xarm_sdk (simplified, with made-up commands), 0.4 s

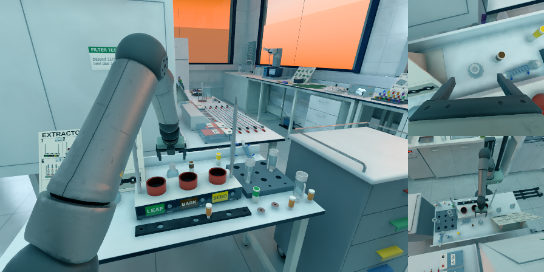R 626 -232 144, 45 -6 -89, -14 -99 0, 98. Base. Camera -201 -156 569, 90 -25 -36, -26 -97 1
arm.set_servo_cartesian([626.3, -232.3, 143.6, -179.9, -27.4, -8.2])
arm.set_gripper_position(759)
base.move(0.0, 0.0, 0.0)

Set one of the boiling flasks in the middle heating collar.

arm.set_servo_cartesian([630.5, -229.5, 140.5, -180.3, -28.0, -7.3])
